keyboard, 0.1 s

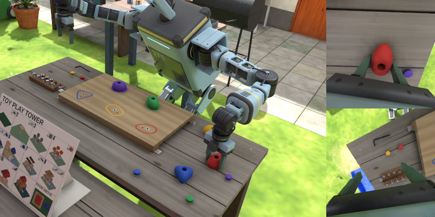R -456 683 1674, 0 100 0, 68 0 -73, 110. L 288 866 986, 0 100 0, 68 0 -74, 56. Base. Camera 1684, 5 54 84, 100 -9 0

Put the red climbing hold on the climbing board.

L> x12
